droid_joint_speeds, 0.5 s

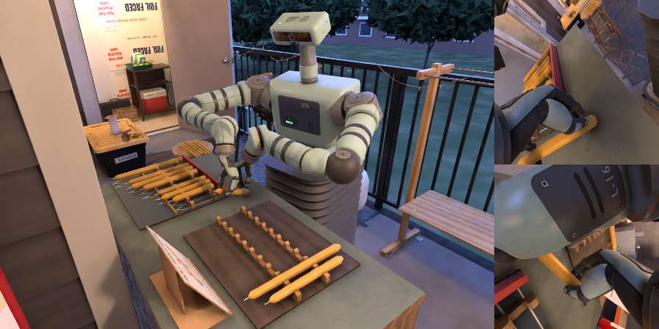R joints 84 44 -70 110 83 -76 14, 495 -11 926, 42 -25 -88, 10 97 -23, 14, tips 13 26 104, 18 53 105, 4 52 105. L joints 78 38 -67 117 90 -80 32, 389 -21 898, 8 17 -98, -12 98 15, 5, tips 12 -31 104, 18 -49 106, 3 -48 105. Torso joints 217. Base. Camera 1080 711 1468, -63 -64 -44, -70 71 -4

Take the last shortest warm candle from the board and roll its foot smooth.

[0.00, 0.00, 0.00, 0.00, 0.00, 0.00, 0.00, 1.00, 0.000, 0.000, 0.000, 0.000, 0.000, 0.000, 0.000, 0.000, 0.000, 0.00, 0.00, 0.00, 0.00, -0.01, 0.00, 0.00, 0.93, 0.000, 0.000, 0.000, 0.000, 0.000, 0.000, 0.000, 0.000, 0.000, 0.000, 0.000, -0.001, -0.001]
